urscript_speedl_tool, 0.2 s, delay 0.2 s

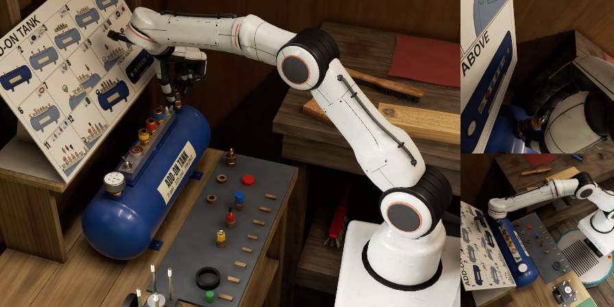R -135 1029 1530, 1 100 -1, 48 0 88, 18, tips 21 46 176, 33 86 178, 9 85 177, -14 57 91, -30 55 82. Base. Camera 1263, 0 63 78, 100 -1 0

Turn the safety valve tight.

speedl(in_tool([-0.004, 0.000, -0.003, 0.02, 0.00, -1.45]), a=5)
rq_move(255)
set_thumb([-0.004, -0.006, 0.003])
set_index([0.000, 0.000, 0.000])
set_middle([0.000, 0.000, 0.000])
set_ring([-0.004, 0.000, -0.004])
set_little([0.001, 0.003, -0.009])
set_base([0.000, 0.000, 0.00])
